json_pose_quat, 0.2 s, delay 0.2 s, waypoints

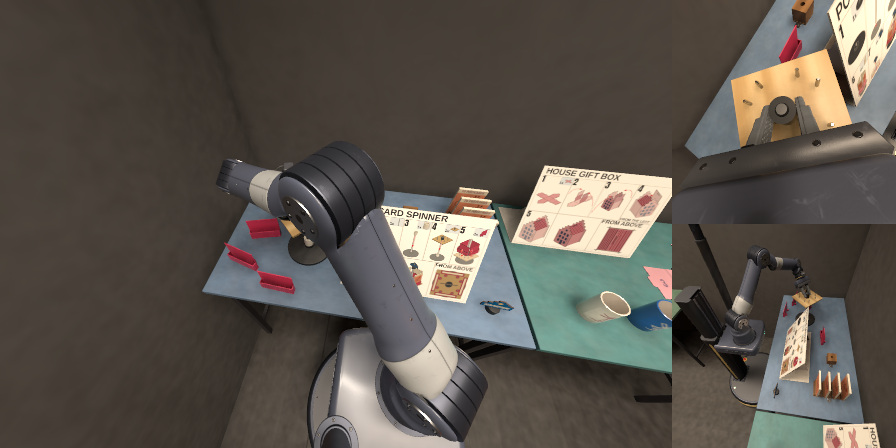R 466 346 258, 46 -47 -75, -71 -70 0, 33. Base. Head 10 53. Camera 14 167 772, 60 10 -80, 17 -99 0
{"arm": {"position": [0.466, 0.346, 0.258], "rotation": [0.137, 0.863, -0.362, 0.325], "gripper": 0.033}, "base": [0.000, 0.000, 0.000], "head": [0.167, 0.922]}

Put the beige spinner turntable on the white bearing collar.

{"arm": {"position": [0.465, 0.347, 0.122], "gripper": 0.000}, "base": [0.000, -0.001, -0.001]}
